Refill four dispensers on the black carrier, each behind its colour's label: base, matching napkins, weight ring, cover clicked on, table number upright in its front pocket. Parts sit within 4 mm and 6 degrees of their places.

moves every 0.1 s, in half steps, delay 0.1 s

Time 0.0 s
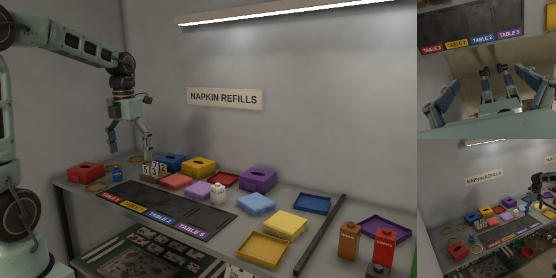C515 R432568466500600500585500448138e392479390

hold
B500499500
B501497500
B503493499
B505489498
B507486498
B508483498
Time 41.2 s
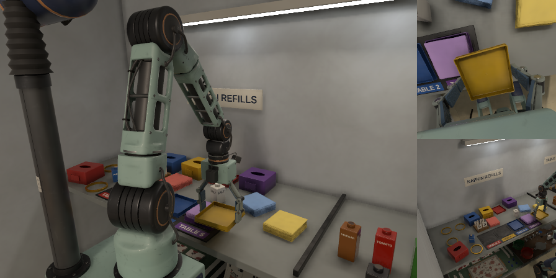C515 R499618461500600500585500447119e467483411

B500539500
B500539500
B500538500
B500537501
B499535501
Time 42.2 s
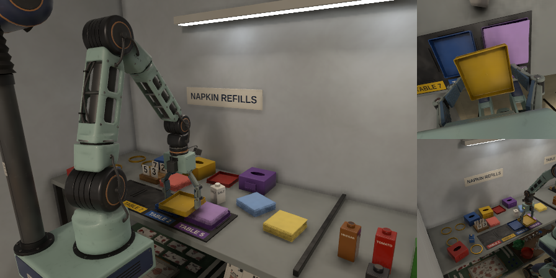C515 R467618484500600500585500447119e436483434

B500522500
B500519500
B500515500
B500511500
B500508500
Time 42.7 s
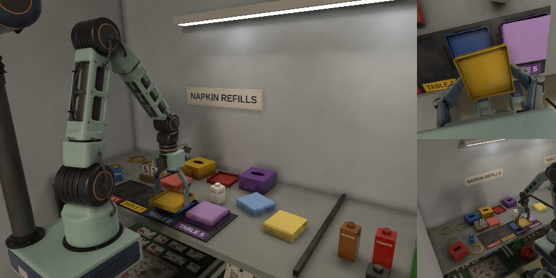C515 R458618490500600500585500447119e427483440

B500505500
hold
hold
R492502512
R480504528500502500500
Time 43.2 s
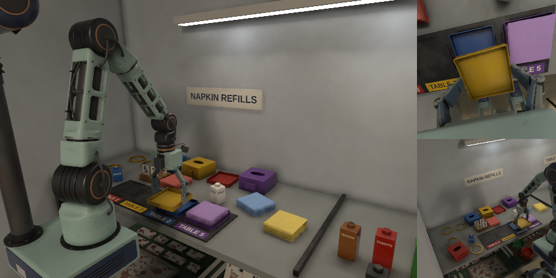C515 R456618492500600500585500447119e425483442

R463508549
R450512568500504500500
R441514581
R438514584501504502500
R438512584503506500500
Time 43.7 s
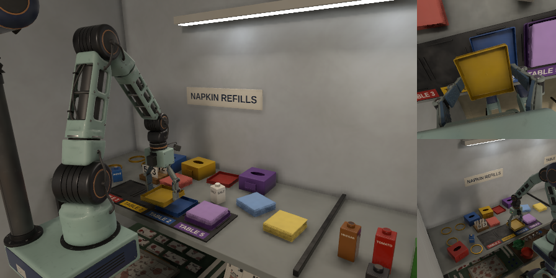C515 R446621506500600499583499445119e423486451

R438514581503506500500
R449520569
R463526551501502502500
R477526531
R488520516
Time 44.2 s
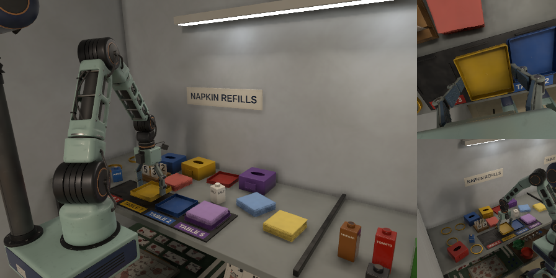C515 R431626525500600499581500441119e419493466

R497510505
hold
hold
hold
R500500500
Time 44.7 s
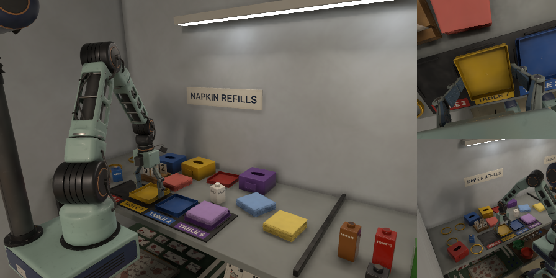C515 R429629527500600500581500441119e418494468

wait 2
R503506503500502500500
R504514505
R504518505
R500514503
R498508501
hold
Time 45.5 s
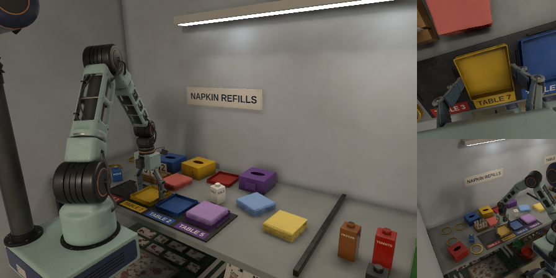C515 R430632528500600500580500441119e419496471

hold
R500500500500500500510
hold
hold
hold
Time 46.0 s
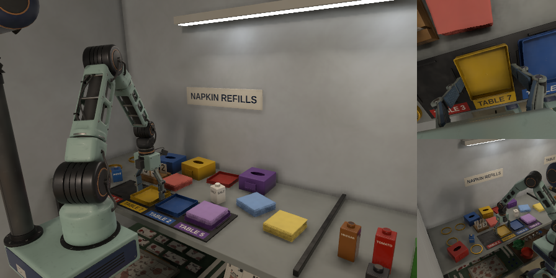C515 R430632528500600500581500441126e419496471

hold
hold
R497484500
R491468502500498500491
R474464512500490500500
R450470522500484500500
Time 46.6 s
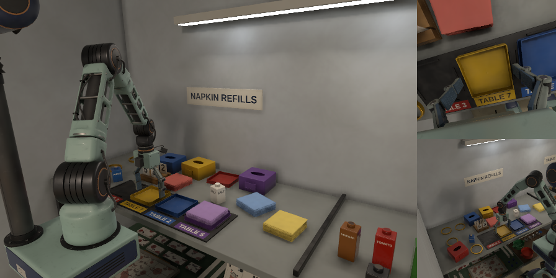C515 R429629529500600500581500441127e418495469

R425482536500476500500
R406492545500470500500
R401500545500468500500
R398500547500466500500
R399498546500466500500
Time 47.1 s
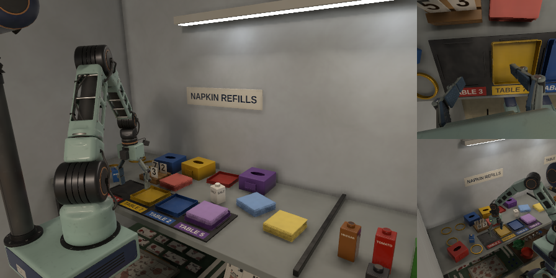C515 R409624538500600500592500461120e411497472

R399500546500468500500
R399500546501468502500
R399500546501468502500
R401500548501468502500
R402500546501468502500
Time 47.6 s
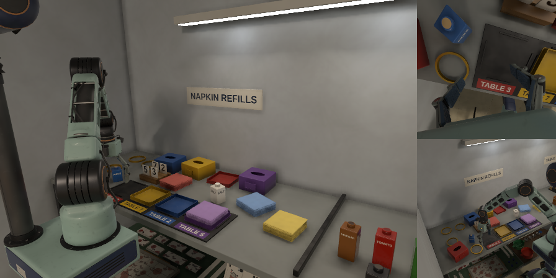C515 R381624550500600499600500491120e401505480

R417508539501472502500
R434518531501478502500
R462524520503488500500
R481522509501494502500
R494512502
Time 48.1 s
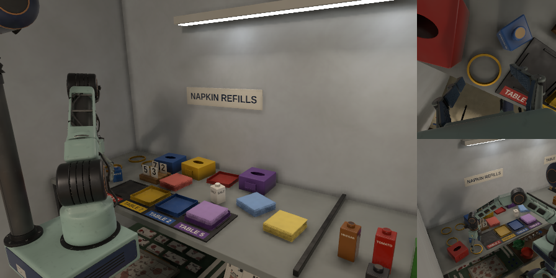C515 R362627560500600500599500514120e393517488

hold
R500500500
hold
hold
R500510500
R500520497500498497500
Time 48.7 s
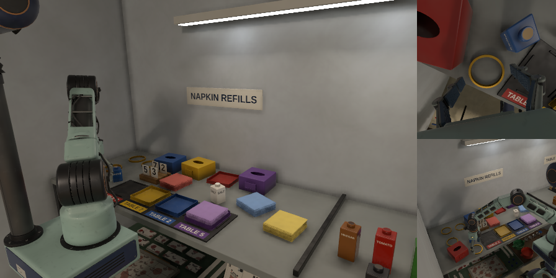C515 R361629560500600500599500515120e393518489

R500524497
R499516498500500500500
R500510500
R500504500
hold
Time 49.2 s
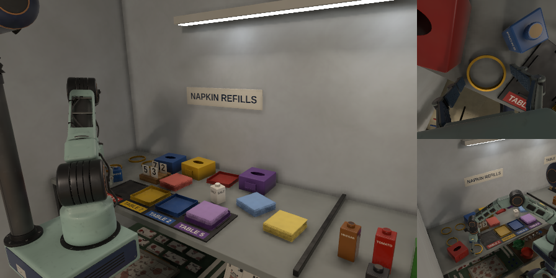C515 R361633559500600500599500515120e392520490

R500498500500500500475
R500500500
hold
hold
hold
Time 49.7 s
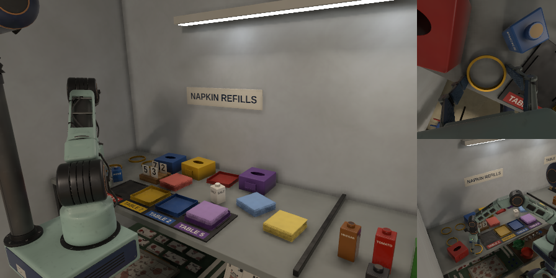C515 R361633559500600500599500515100e392520490

hold
R500500500500500500495
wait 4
R505486496
R512470492500502500500
R534466481500506500500
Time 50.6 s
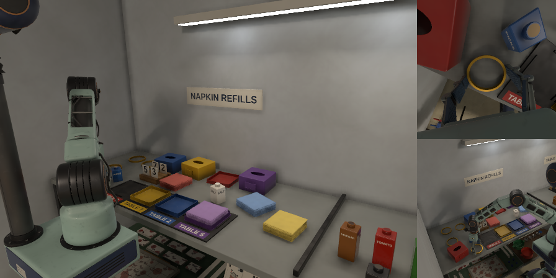C515 R361631559500600500599500515099e392519489

R557472468500510500500
R579480454500514500500
R590486445500516500500
R594490444497516500500
R597490444497516500500
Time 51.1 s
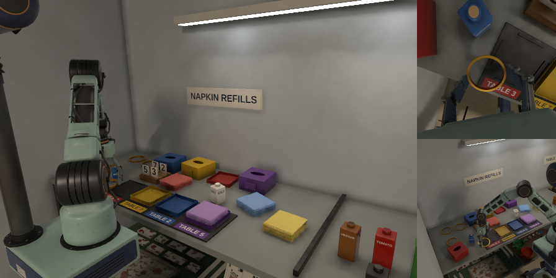C515 R380626548500600501600500504099e401506481

R596492445499516498500
R596492442499518498500
R593490445499516498500e528468459
R594492446499516498500e527472461
R593492445499516498500
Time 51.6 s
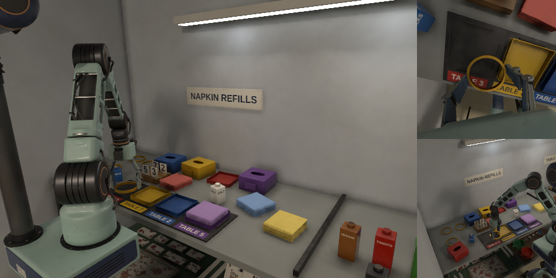C515 R406623533500600501599500488099e411495469

R593492445497516500500
R593490445500516500500
R594490444500518500500
R594490444499518498500
R594492446499516498500
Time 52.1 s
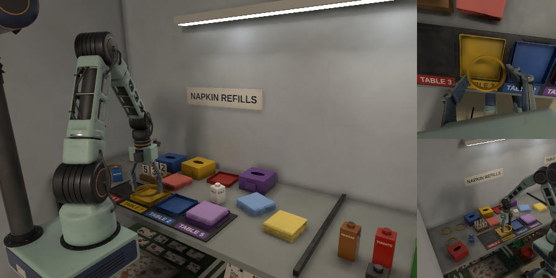C515 R431621518500600501596500472099e420488458

R594492444499516498500
R596492442499516498500
R594492444499516498500
R593492445497516500500
R593492445499516498500
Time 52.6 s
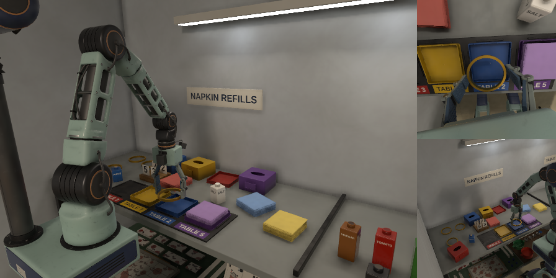C515 R457619503500600500591500458099e427486450

R594492446500518500500
R594492444500518500500
R591492446499516498500
R578500455499512498500
R565510462499510498500
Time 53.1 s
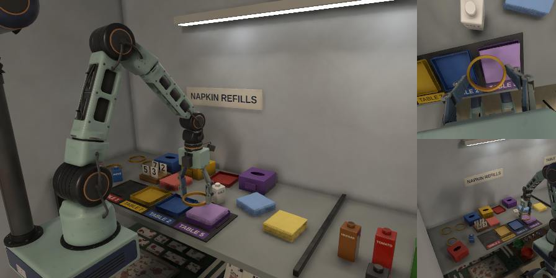C515 R483617488500600500583500445099e435486446

R540518476499508498500
R521518487
R507512496
hold
hold
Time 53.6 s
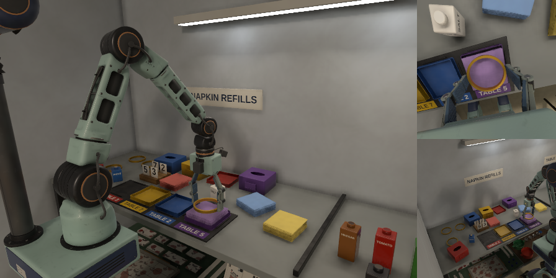C515 R490620484500600500581500441099e440488448

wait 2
R498506501
R500514503
R501518502
R500514500
hold
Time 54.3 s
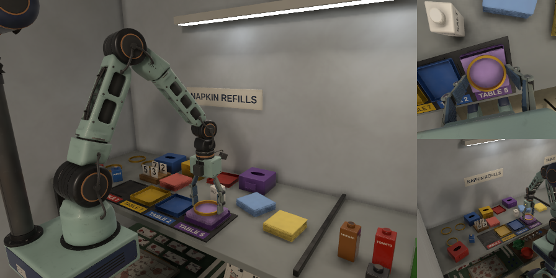C515 R490623484500600500581500441099e441489449

hold
hold
R500500500500500500511
hold
hold
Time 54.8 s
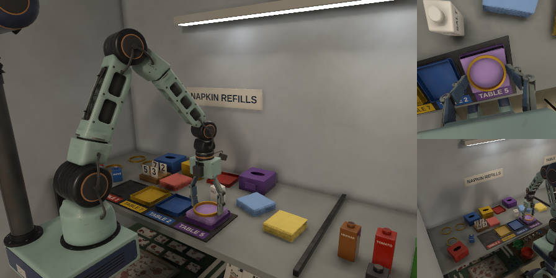C515 R490624484500600500581500441107e442489449

hold
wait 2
R505488506
R513472515502500499528
R528460532503500497500
R544456550505500496500
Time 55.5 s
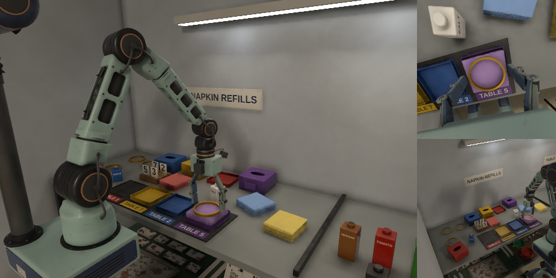C515 R491621485501600500581500441110e441488449

R555456566506500498500
R562460573506500498500
R566470575505500496500
R565482576506500495500
R567492579508500493500e532538546
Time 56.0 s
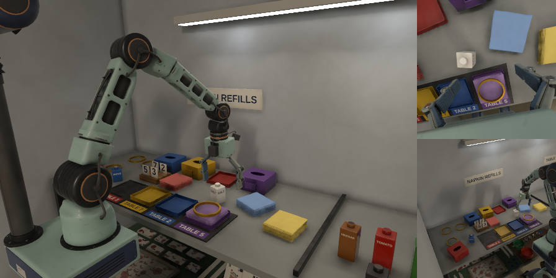C515 R506610502503600504581500441138e445492454

R567498579508500493500
R567502582507500496500
R570504580509500495500
R570508580508500493500
R569508581508500493500
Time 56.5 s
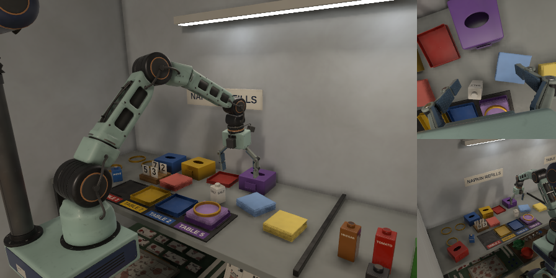C515 R524609524507599510581500441138e456505466

R566508578508500493500
R566508575508500493500
R555516563506500495500
R542524548506500498500
R526524530506500498500
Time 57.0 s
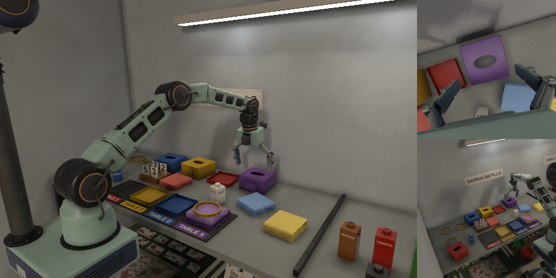C515 R541612544511598515581500441138e469527477

R513520515
R505512506
R501504502
hold
hold
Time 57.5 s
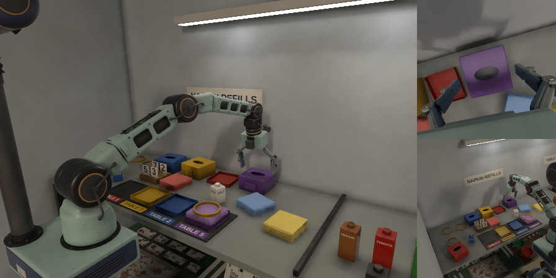C515 R545617549512598517581500441138e472535479

hold
R500508503499498498500
R501520504
R501532504
R501536502
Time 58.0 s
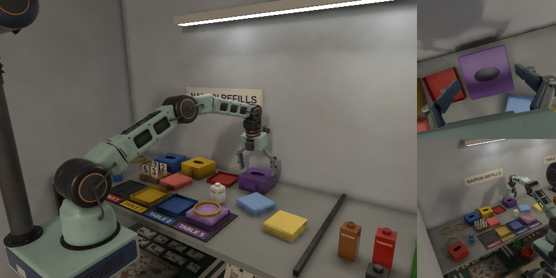C515 R545619549512598517581500442138e472536479

R500528500
R500520500
R500508500
hold
hold
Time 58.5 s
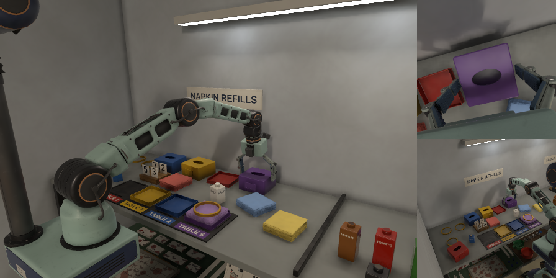C515 R545625549512598517581500442138e473538480

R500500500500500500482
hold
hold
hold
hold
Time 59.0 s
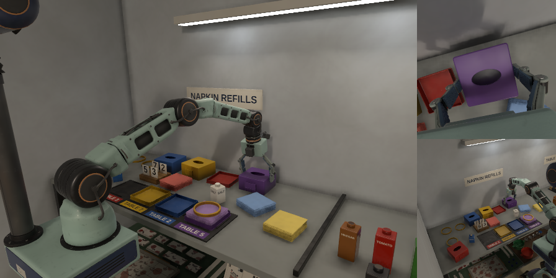C515 R545625549512598517581500442124e473538480

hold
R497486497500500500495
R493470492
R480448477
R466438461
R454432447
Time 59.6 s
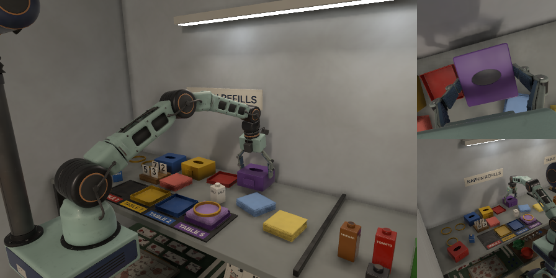C515 R542617546513598517581500442125e470531478

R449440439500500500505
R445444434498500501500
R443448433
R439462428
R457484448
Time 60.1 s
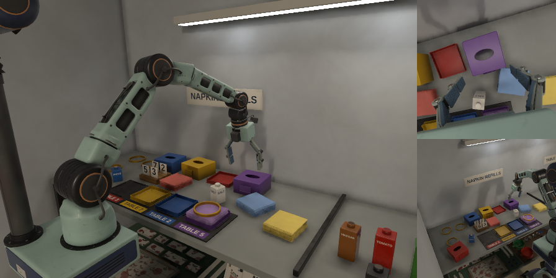C515 R528602529514597518581499442120e457505465

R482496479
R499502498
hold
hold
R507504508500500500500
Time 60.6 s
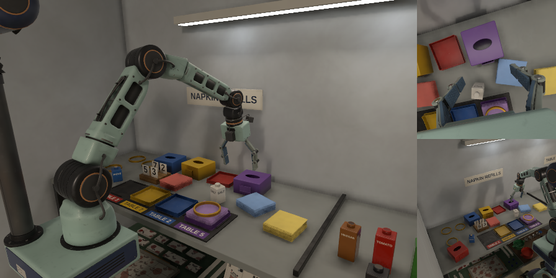C515 R524600524513598517581500442120e452499460

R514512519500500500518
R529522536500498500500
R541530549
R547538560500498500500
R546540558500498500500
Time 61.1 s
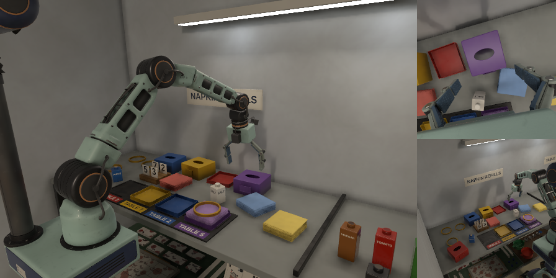C515 R531606533512598517582500443138e458506466

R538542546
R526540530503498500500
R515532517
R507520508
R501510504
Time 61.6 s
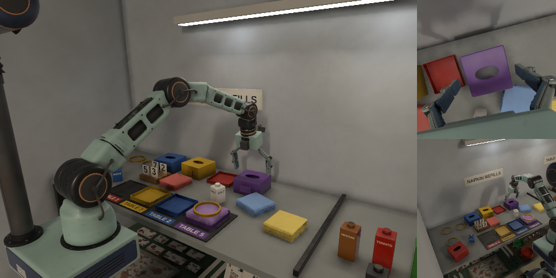C515 R538615542511598517583500444138e467522474

hold
R500500500
hold
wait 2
R500510500
R500520500499498498500
